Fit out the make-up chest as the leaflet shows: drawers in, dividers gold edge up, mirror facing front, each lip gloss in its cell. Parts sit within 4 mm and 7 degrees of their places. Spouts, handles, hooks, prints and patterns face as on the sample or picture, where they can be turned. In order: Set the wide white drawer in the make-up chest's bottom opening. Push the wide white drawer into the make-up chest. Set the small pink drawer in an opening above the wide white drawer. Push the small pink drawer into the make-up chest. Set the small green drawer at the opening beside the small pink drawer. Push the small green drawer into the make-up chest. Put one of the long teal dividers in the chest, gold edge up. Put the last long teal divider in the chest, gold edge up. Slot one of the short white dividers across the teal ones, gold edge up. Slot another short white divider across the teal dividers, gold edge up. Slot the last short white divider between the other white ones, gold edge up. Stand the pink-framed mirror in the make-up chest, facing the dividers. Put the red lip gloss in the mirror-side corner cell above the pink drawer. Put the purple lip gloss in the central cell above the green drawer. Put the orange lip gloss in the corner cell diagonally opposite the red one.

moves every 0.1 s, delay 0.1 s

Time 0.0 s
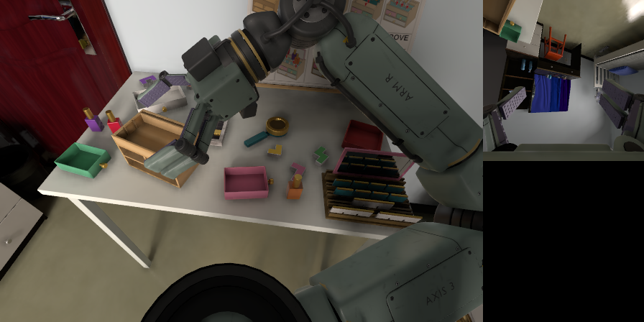C551 R470553308418550471537507407120e582570281

hold
R500497500
R500490500e500490500
R500482500e500482500
R500479500e500479500
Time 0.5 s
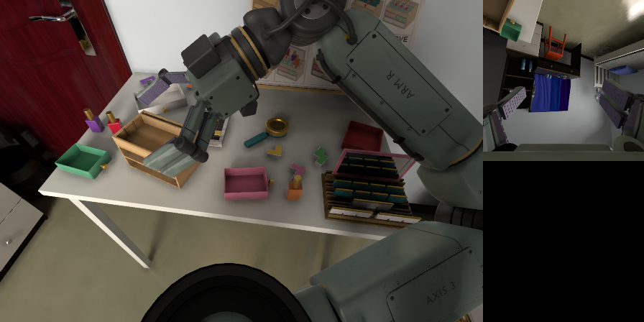C551 R470552308418550471537507407120e582571281

R500484500e500483500
R500491500
hold
hold
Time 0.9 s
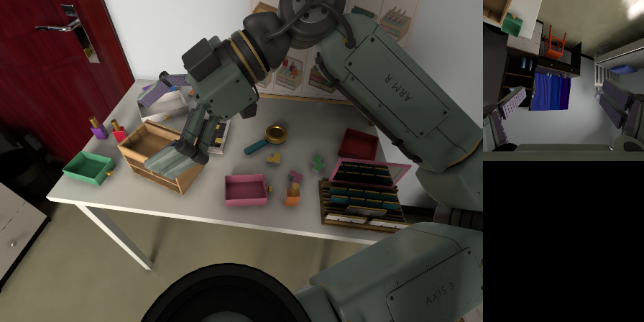C551 R470553308419550471537507407120e582570281

hold
hold
R497503506504499499460
R493506513508498499460
R488510521513497498460
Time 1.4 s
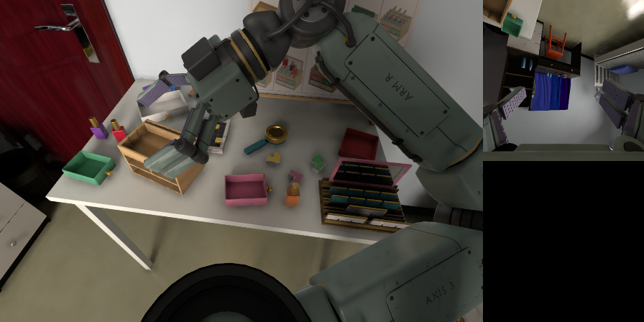C551 R470553308419550471537507407120e582570281

R485513526516496498460
R484514528517495497460
R484514530518495496460
R484514529518495496460
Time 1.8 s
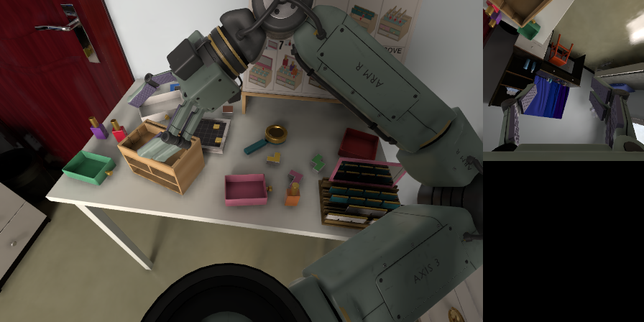C551 R464558319422559478543526414087e578567290

R485513529518495496460
R485514529518494496460
R484514529518494496460
R484514529517494495500
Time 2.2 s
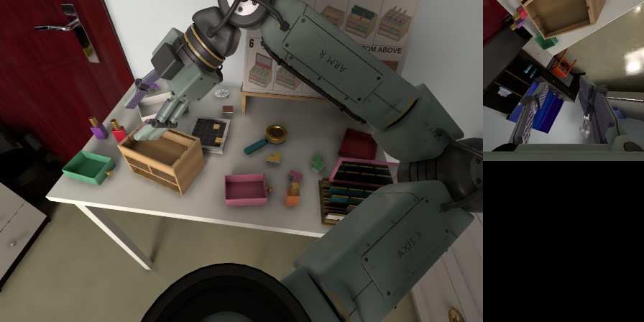C551 R459563329426566487551541425055e573564298

R484514529517494494500
R484514529517494494500e484496519
R484514529517493495500e483495518
R485514529517493494500e484494516
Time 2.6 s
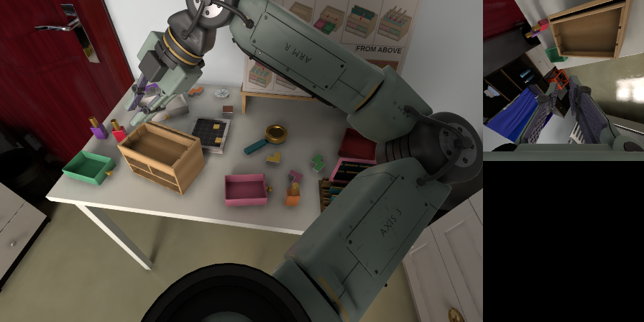C551 R451570343433574498563555444020e566561307

R485514530517493493500
R484513529517493493500
R484513529516492493500
R485514529516492493500
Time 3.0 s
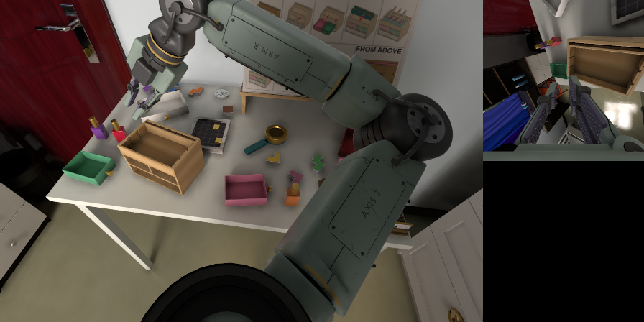C551 R445576355440579509573559465020e558559314

R484514530516492492500
R484514529516492492500
R484514529515492492500
R485514529515493491500
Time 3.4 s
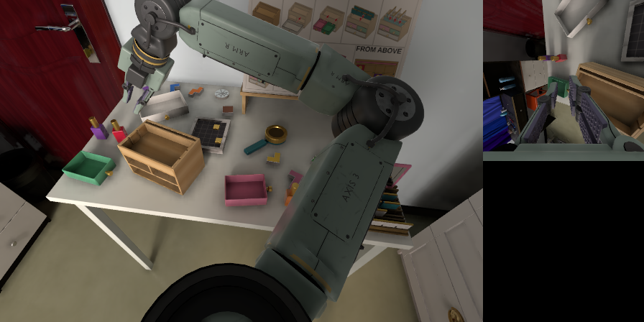C551 R438582367447582520582556487020e550556320

R485514529515493491500
R484517529514492491500
R485522529514492490500
R485526529514492490500
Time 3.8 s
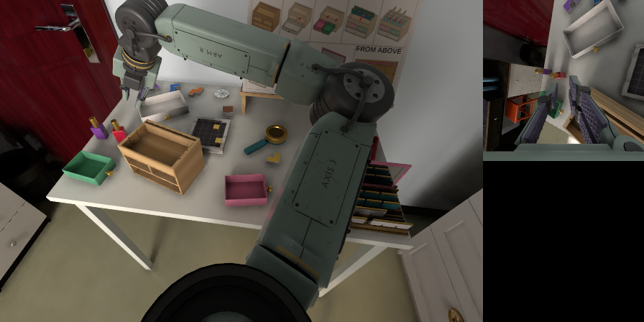C551 R432588379455584531589545508020e541554325

R484528529514492489500
R485528529513492489500
R484529529513492489500
R485529528512492489500
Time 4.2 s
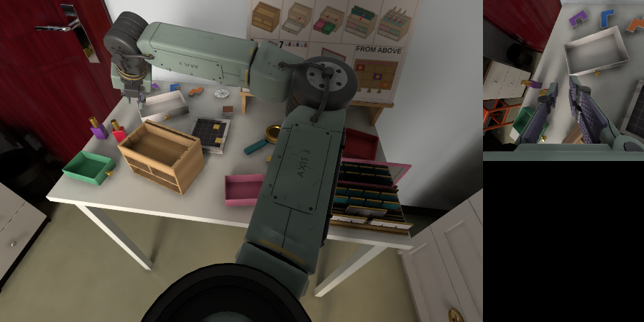C551 R425599391463583542593528526020e531554330

R486528526512493489500
R488523523510494491500
R490519518508495493500
R493514514506496494500
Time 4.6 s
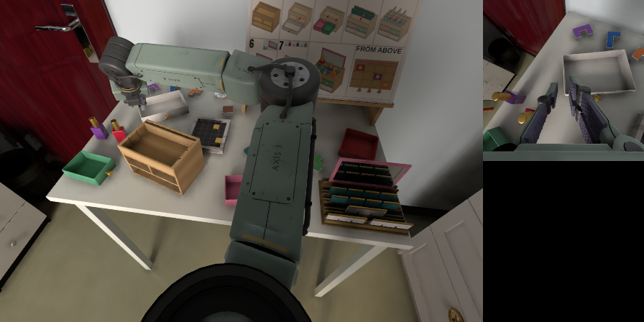C551 R419610402471581552592508539020e520557334

R495510509504497496500
R497505505502499498500
hold
hold
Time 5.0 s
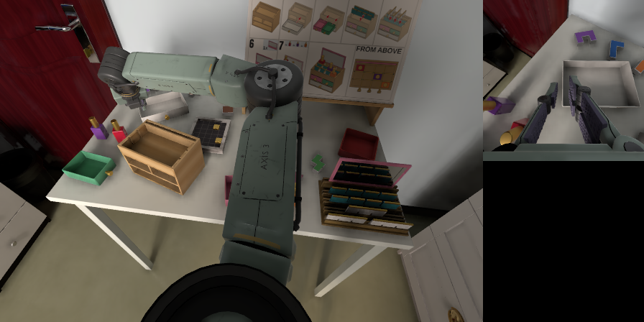C551 R417614406474579555590500543020e515558335

hold
R499507504
R497515508
R497521507
